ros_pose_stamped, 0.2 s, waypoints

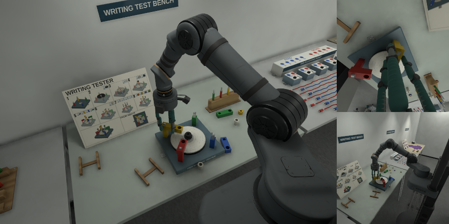R 598 60 107, 0 0 -100, 97 25 0, 50. Base. Camera -23 296 786, 70 -27 -66, -42 -90 -7
pose: {position: {x: 0.5978, y: 0.0600, z: 0.1072}, orientation: {x: -0.611, y: -0.791, z: -0.001, w: 0.002}}
gripper: {position: 0.0500}
base: {forward: 0.0000, left: 0.0000, turn_left: 0.000}

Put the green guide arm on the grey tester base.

pose: {position: {x: 0.5978, y: 0.0600, z: 0.1572}, orientation: {x: -0.614, y: -0.789, z: 0.000, w: 0.001}}
base: {forward: 0.0000, left: -0.0005, turn_left: 0.000}
